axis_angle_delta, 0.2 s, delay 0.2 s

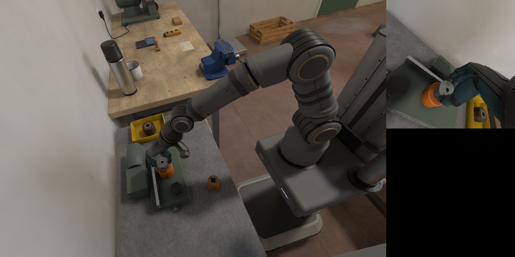R 554 -83 116, 0 0 -100, 99 -16 0, 34, tips 13 13 105, 19 58 105, 3 60 105. Base. Camera 474 278 672, -9 -64 -76, -96 27 -11

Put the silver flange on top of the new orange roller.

position: 0.0 0.1 -1.0; gripper: 1.9; thumb: 0.1 2.2 -0.5; index: -0.1 -1.3 -0.4; middle: 0.1 -0.9 -0.3
base: 0.0 0.0 0.0
